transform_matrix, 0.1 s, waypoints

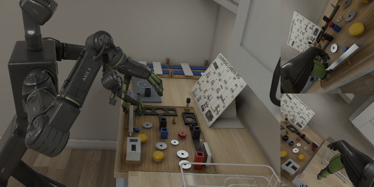R 370 -385 1250, 17 -2 -99, 98 -10 17, 96, tips 15 -12 123, 21 106 124, 4 106 125, -13 107 122, -28 104 102. L 439 -28 955, 8 33 -94, -97 26 1, 36, tips 15 -21 125, 24 -72 125, 7 -72 125, -10 -40 66, -21 -39 60. Base. Camera 126 -1154 1667, 27 85 -46, 96 -27 5
right matrix: 0.099 0.980 0.171 0.370 0.995 -0.098 -0.016 -0.385 0.001 0.172 -0.985 1.250; gripper: 0.096; thumb: 0.015 -0.012 0.123; index: 0.021 0.106 0.124; middle: 0.004 0.106 0.125; ring: -0.013 0.107 0.122; little: -0.028 0.104 0.102
left matrix: -0.246 -0.966 0.077 0.439 -0.908 0.258 0.330 -0.028 -0.339 0.011 -0.941 0.955; gripper: 0.036; thumb: 0.015 -0.021 0.125; index: 0.024 -0.072 0.125; middle: 0.007 -0.072 0.125; ring: -0.010 -0.040 0.066; little: -0.021 -0.039 0.060
base: 0.000 0.000 0.000

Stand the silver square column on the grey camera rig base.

right matrix: 0.087 0.983 0.163 0.370 0.996 -0.086 -0.011 -0.384 0.003 0.164 -0.986 1.250
left matrix: -0.246 -0.966 0.076 0.439 -0.909 0.258 0.327 -0.028 -0.336 0.011 -0.942 0.948; thumb: 0.015 -0.021 0.124; ring: -0.010 -0.041 0.066
